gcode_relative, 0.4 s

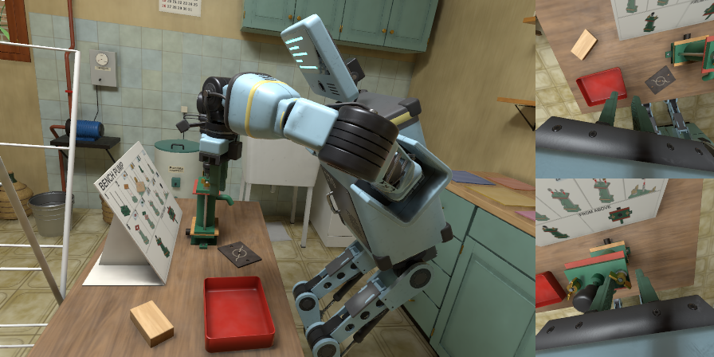R 522 -64 216, 0 0 -100, 0 -100 0, 38. L 495 238 272, 1 -1 -100, -41 -91 1, 25. Base. Camera 512 928 537, -18 -93 -32, -98 15 11

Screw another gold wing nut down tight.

T1 G91 G1 X14.6 Y-18.1 Z-0.2
